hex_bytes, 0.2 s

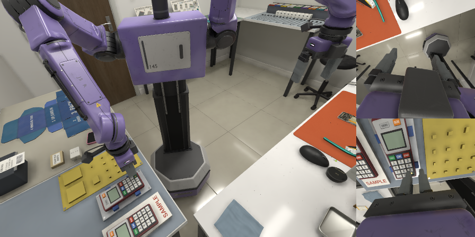R -204 504 303, 0 100 0, -58 0 81, 20. L 426 302 506, 0 100 0, -99 0 -11, 94. Base. Camera 559, -5 67 74, 100 7 0

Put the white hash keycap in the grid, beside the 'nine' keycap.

86BA077FC80C8087B4C9E800800800800800800000800800800
